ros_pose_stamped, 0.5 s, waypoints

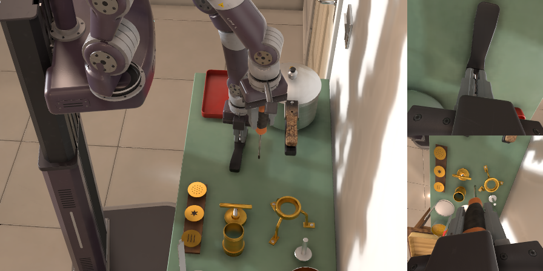R 383 -297 378, 0 0 -100, 98 20 0, 30. L 371 -56 41, 0 1 -100, -96 28 1, 8. Base. Camera 185 -1315 1534, 4 65 -76, 100 -9 -2
right_pose: {position: {x: 0.3833, y: -0.2973, z: 0.3780}, orientation: {x: 0.632, y: 0.775, z: -0.001, w: 0.001}}
right_gripper: {position: 0.0302}
left_pose: {position: {x: 0.3710, y: -0.0561, z: 0.0413}, orientation: {x: -0.602, y: 0.799, z: 0.004, w: 0.000}}
left_gripper: {position: 0.0079}
base: {forward: 0.0000, left: 0.0000, turn_left: 0.000}

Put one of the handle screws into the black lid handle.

right_pose: {position: {x: 0.3830, y: -0.2971, z: 0.3783}, orientation: {x: 0.632, y: 0.775, z: -0.001, w: 0.001}}
right_gripper: {position: 0.0208}
left_pose: {position: {x: 0.3719, y: -0.0555, z: 0.0324}, orientation: {x: -0.602, y: 0.799, z: 0.003, w: 0.001}}
left_gripper: {position: 0.0000}
base: {forward: 0.0001, left: 0.0000, turn_left: 0.000}
